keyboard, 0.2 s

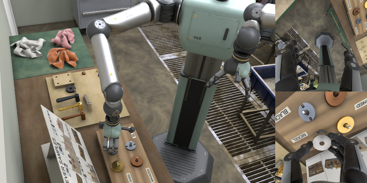R -46 1061 794, 0 100 0, -8 0 -100, 50, tips 0 -32 145, 23 27 146, 0 35 147, -23 27 146. L 401 733 829, 0 100 0, -95 0 31, 126, tips 0 76 145, 23 -74 147, 0 -74 147, -23 -74 147. Base. Camera 1160, 4 68 73, 100 -6 0

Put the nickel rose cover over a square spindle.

R> d1 f2 w1 x15
